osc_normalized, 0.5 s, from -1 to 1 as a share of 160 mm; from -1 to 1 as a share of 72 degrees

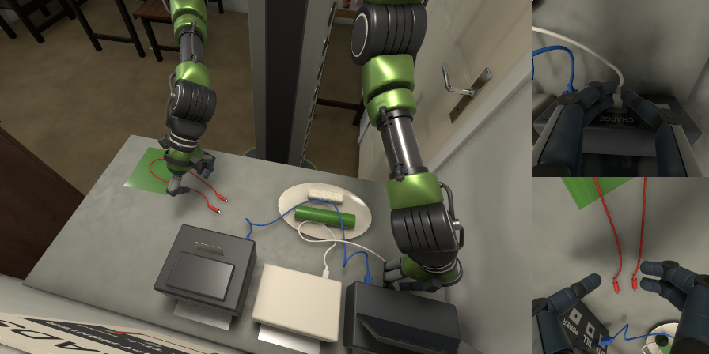R 442 -55 63, 0 0 -100, -98 18 0, 46, tips 0 -32 130, 12 31 131, -12 31 131. L 486 488 45, 10 -3 -99, -9 100 -3, 5, tips 0 9 144, 12 -12 146, -12 -15 146. Base. Camera 701 259 635, -51 -21 -83, -39 92 0

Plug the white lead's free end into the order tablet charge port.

[0.000, -0.007, -0.302, 0.000, 0.000, 0.000, 0.57, 0.000, 0.072, -0.008, 0.000, -0.064, -0.002, 0.000, -0.064, -0.002, -0.010, -0.004, 0.033, 0.000, 0.000, 0.000, 0.56, 0.000, 0.204, 0.066, 0.000, -0.167, 0.045, 0.000, -0.148, 0.043, 0.000, 0.000, 0.000]
